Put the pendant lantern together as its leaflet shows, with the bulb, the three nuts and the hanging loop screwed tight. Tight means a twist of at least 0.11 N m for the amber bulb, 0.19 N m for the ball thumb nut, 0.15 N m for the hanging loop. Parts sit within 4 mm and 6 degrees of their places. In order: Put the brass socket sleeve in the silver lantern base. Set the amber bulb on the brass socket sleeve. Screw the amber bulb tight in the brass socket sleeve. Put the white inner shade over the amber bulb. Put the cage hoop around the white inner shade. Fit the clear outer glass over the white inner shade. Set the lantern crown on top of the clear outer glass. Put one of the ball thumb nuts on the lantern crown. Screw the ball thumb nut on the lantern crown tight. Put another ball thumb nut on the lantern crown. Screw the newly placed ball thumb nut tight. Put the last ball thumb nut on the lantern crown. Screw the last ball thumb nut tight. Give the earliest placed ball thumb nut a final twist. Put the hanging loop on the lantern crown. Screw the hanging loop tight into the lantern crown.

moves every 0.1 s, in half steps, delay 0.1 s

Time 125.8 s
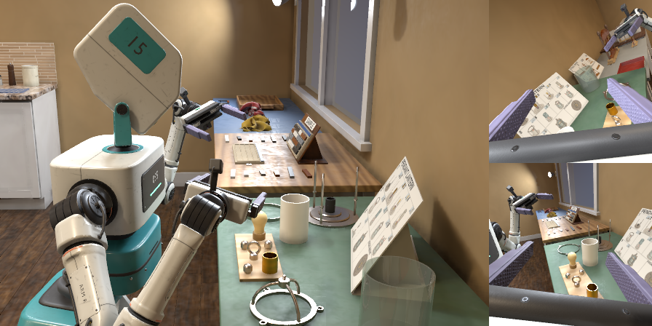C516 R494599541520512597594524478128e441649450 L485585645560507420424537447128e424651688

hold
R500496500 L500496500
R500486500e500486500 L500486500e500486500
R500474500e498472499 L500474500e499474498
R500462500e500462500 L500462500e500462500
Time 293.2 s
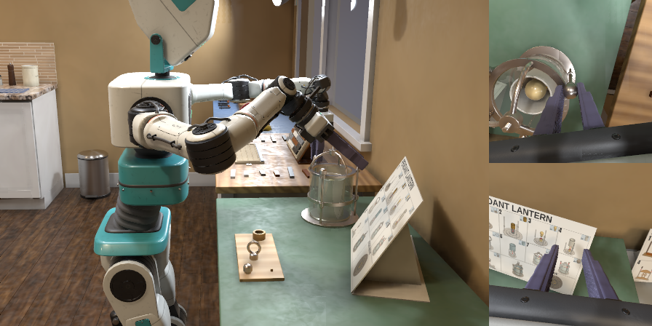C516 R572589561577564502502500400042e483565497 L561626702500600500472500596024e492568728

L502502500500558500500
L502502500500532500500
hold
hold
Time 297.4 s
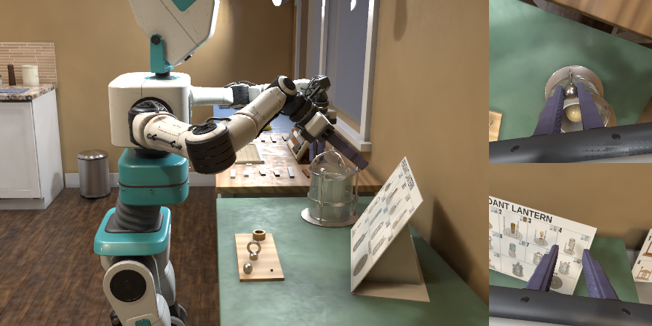C516 R572589561577564502502500400042e483565497 L561626702500600500590500543024e492573728

L500500500500606500500
L500500500500606500500
L500500500500606500500
L500500500500606500500
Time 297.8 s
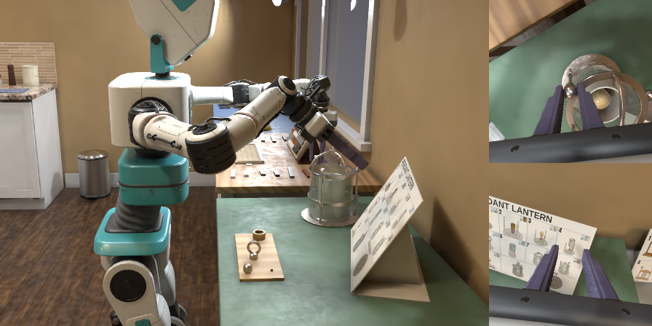C516 R572589561577564502502500400042e483565497 L561626702500600500594500465024e492572728

L500500500500606500500
L500500500500606500500
L500500500500606500500
L500500500500606500500
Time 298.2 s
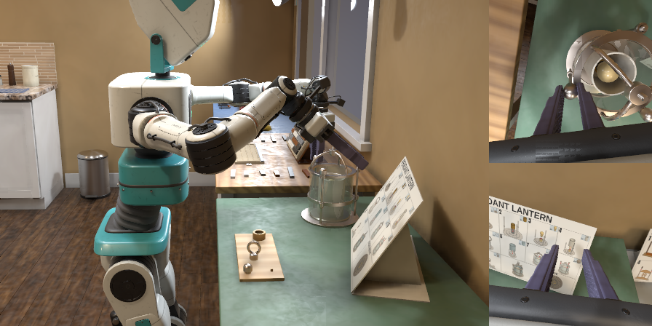C516 R572589561577564502502500400042e483565497 L561626702500600500539500408024e492571728

L500500500500604500500
L500500500500604500500
L500500500500606500500
L500500500500606500500
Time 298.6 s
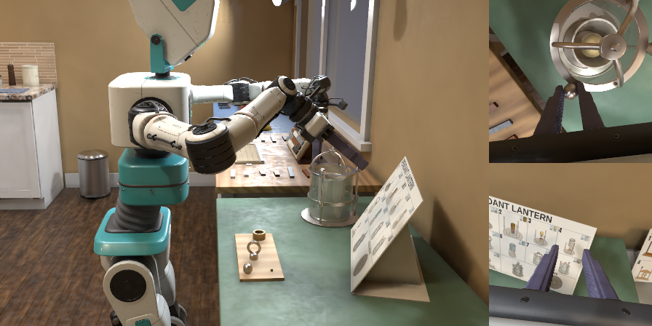C516 R572589561577564502502500400042e483565497 L561626702500600500460500408024e492570728

L500500500500606500500
L500500500500606500500
L500500500500606500500
L500500500500606500500
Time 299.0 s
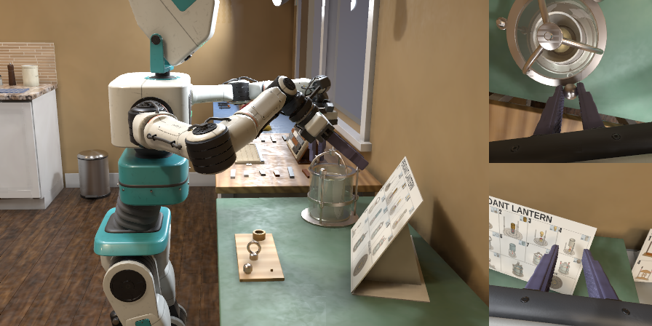C516 R572589561577564502502500400042e483565497 L561626702500600500406500467024e492570728

L500500500500606500500
L500500500500606500500
L500500500500606500500
L500500500500606500500
